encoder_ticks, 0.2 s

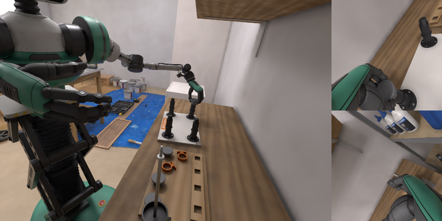R joints 17 16 -4 134 51 -71 94, 458 -53 410, 17 99 -2, 91 -17 -39, 96, tips 15 -12 123, 21 106 124, 4 106 125, -13 107 122, -28 104 102. L joints -15 64 36 62 89 -65 -50, 349 700 139, 0 0 -100, -100 7 0, 32, tips 15 -23 124, 21 -70 125, 4 -70 125, -13 -64 122, -28 -67 110. Torso joints 317. Base. Camera 748 -215 503, -51 75 -42, 80 59 9
2243,2228,2004,3570,2624,1241,3120,96,15,-12,123,21,106,124,4,106,125,-13,107,122,-28,104,102,1872,2771,2454,2758,3056,1309,1478,32,15,-23,124,21,-70,125,4,-70,125,-13,-64,122,-28,-67,110,317,0,0,2048

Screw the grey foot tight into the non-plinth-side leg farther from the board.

2244,2227,2002,3569,2622,1241,3121,96,15,-12,123,21,106,124,4,106,125,-13,107,122,-28,104,102,2044,2813,2304,2599,3140,1204,1230,17,16,-38,121,21,-60,123,4,-65,123,-13,-65,122,-28,-66,110,317,0,0,2048
